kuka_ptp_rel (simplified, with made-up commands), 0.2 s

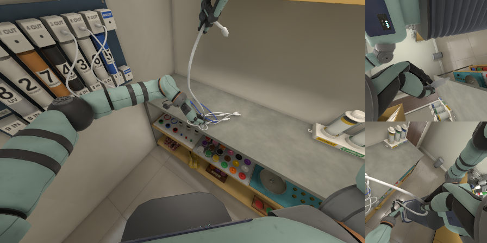R joints 151 39 -119 71 -94 156 -59, 380 -95 1431, 25 14 -96, -75 -60 -28, 0, tips 11 39 105, 14 45 106, 5 38 53. L joints 83 22 -77 70 -53 75 13, 401 -142 1108, 5 -78 -62, 99 11 -6, 5, tips 13 -27 105, 18 -46 106, 3 -43 106. Torso joints 364. Base. Head -8 48. Camera 85 -11 1491, 64 -9 -76, -14 -99 0

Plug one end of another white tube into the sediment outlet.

L: GRIP(0.0)
L: SET_thumb({thumb_x 0.8, thumb_y -6.5, thumb_z -0.5})
L: SET_index({index_x -0.9, index_y 5.4, index_z 0.1})
L: SET_middle({middle_x -0.1, middle_y -1.4, middle_z -0.2})
